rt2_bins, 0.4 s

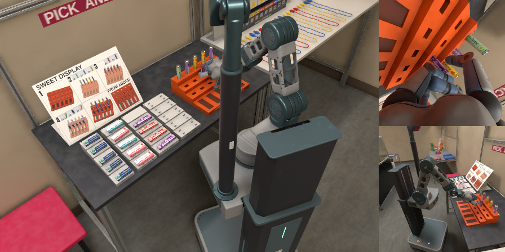R 583 3 965, 76 36 -54, 54 13 83, 0, tips 0 23 127, 24 0 158, 0 -18 94, -24 0 158. Base. Camera -615 425 1875, 68 -18 -71, -31 -95 -6

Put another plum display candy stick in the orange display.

0 110 168 128 140 172 94 255 128 128 128 128 128 128 128 128 128 128 128 128 128 128 128
